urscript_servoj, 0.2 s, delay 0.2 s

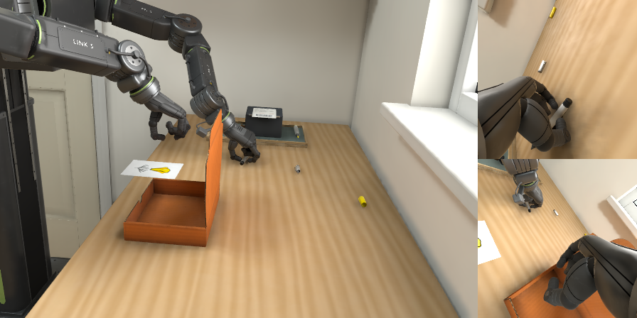R joints 95 78 -115 132 50 -45 45, 425 -239 132, 0 0 -100, 91 42 -1, 9, tips 14 24 90, 15 55 92, 5 36 62, -8 34 55, -18 33 50. L joints 78 9 -118 76 34 -60 81, 584 15 -1, 11 26 -96, -97 23 -5, 8, tips 14 -25 90, 15 -55 91, 5 -36 63, -8 -34 56, -17 -33 50. Torso joints 701. Base. Camera 627 -1153 443, -5 94 -35, 100 7 5
servoj([1.6540, 1.3579, -2.0136, 2.3058, 0.8772, -0.7786, 0.7876]) # right
rq_move(226) # right
set_thumb([0.014, 0.024, 0.090]) # right
set_index([0.015, 0.055, 0.092]) # right
set_middle([0.005, 0.036, 0.062]) # right
set_ring([-0.008, 0.034, 0.055]) # right
set_little([-0.018, 0.033, 0.050]) # right
servoj([1.3545, 0.1491, -2.0548, 1.3277, 0.5882, -1.0475, 1.4101]) # left
rq_move(229) # left
set_thumb([0.014, -0.025, 0.090]) # left
set_index([0.015, -0.055, 0.091]) # left
set_middle([0.005, -0.036, 0.063]) # left
set_ring([-0.008, -0.034, 0.056]) # left
set_little([-0.017, -0.033, 0.050]) # left
set_torso([0.701])
set_base([0.000, 0.000, 0.0000])

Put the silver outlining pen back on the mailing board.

servoj([1.6539, 1.3574, -2.0136, 2.3049, 0.8780, -0.7783, 0.7871]) # right
rq_move(227) # right
set_thumb([0.014, 0.024, 0.091]) # right
set_index([0.015, 0.056, 0.092]) # right
set_middle([0.005, 0.037, 0.062]) # right
servoj([1.3534, 0.1490, -2.0551, 1.3265, 0.5865, -1.0463, 1.4111]) # left
rq_move(248) # left
set_thumb([0.014, -0.029, 0.090]) # left
set_index([0.015, -0.050, 0.091]) # left
set_middle([0.005, -0.037, 0.063]) # left
set_base([0.000, 0.000, 0.0002])
